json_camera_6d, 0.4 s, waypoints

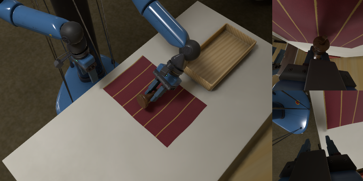R -187 -63 1033, 12 58 81, 69 54 -48, 54. L 59 19 985, -58 71 40, 58 70 -41, 25. Base. Camera 924, -2 -50 -87
{"right": {"position": [-0.187, -0.063, 1.033], "rotation": [0.711, -0.617, 0.338, 0.694, 0.536, -0.481], "gripper": 0.054}, "left": {"position": [0.059, 0.019, 0.985], "rotation": [0.577, 0.005, 0.817, 0.580, 0.702, -0.414], "gripper": 0.025}, "base": [0.000, 0.000, 0.000]}

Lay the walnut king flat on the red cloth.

{"right": {"position": [-0.187, -0.063, 1.033], "rotation": [0.711, -0.617, 0.337, 0.694, 0.536, -0.482], "gripper": 0.054}, "left": {"position": [0.059, 0.021, 0.989], "rotation": [0.577, 0.004, 0.817, 0.580, 0.702, -0.413], "gripper": 0.000}, "base": [0.000, 0.000, 0.000]}
